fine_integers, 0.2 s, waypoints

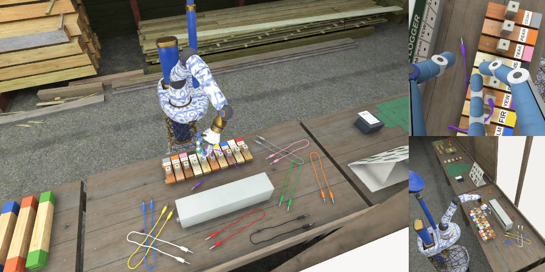R 597 -3 211, 14 -52 -84, -94 21 -28, 26, tips 0 -40 146, 10 6 147, -10 5 147. Base. Camera 1195 -158 1092, -61 17 -77, 31 95 -3
59688,-252,21074,16942,-22714,7682,2622,0,-3996,14623,1007,582,14651,-1037,549,14655,0,0,0

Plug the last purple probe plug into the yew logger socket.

61899,-1586,19042,18285,-19926,5640,2655,0,-3993,14627,1007,536,14615,-1040,555,14652,1,-5,-3
